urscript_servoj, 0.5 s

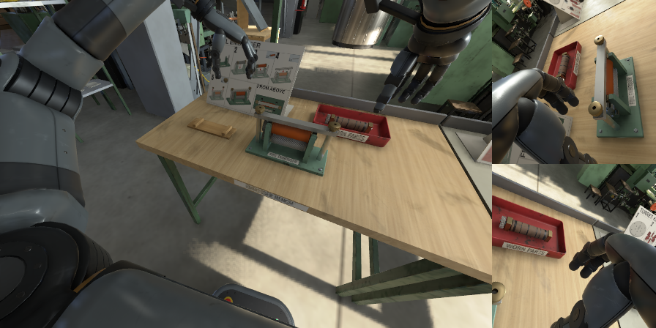R joints 134 73 -105 96 -87 91 -100, 543 -185 257, 0 0 -100, 78 -62 0, 70, tips 17 3 124, 27 90 125, 6 90 125, -16 90 121. L joints 87 70 -50 85 119 -85 -26, 601 192 258, 0 0 -100, -36 93 0, 70, tips 17 -3 124, 27 -89 124, 6 -90 125, -16 -90 121. Torso joints 528. Base. Camera 127 22 423, 65 19 -73, 27 -96 0
servoj([2.3350, 1.2736, -1.8369, 1.6771, -1.5216, 1.5905, -1.7432]) # right
rq_move(68) # right
set_thumb([0.017, 0.003, 0.124]) # right
set_index([0.027, 0.090, 0.125]) # right
set_middle([0.006, 0.090, 0.125]) # right
set_ring([-0.016, 0.090, 0.121]) # right
servoj([1.5252, 1.2233, -0.8734, 1.4863, 2.0722, -1.4779, -0.4561]) # left
rq_move(69) # left
set_thumb([0.017, -0.003, 0.124]) # left
set_index([0.027, -0.089, 0.124]) # left
set_middle([0.006, -0.090, 0.125]) # left
set_ring([-0.016, -0.090, 0.121]) # left
set_torso([0.528])
set_base([0.000, 0.000, 0.0000])

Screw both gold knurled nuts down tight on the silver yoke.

halt
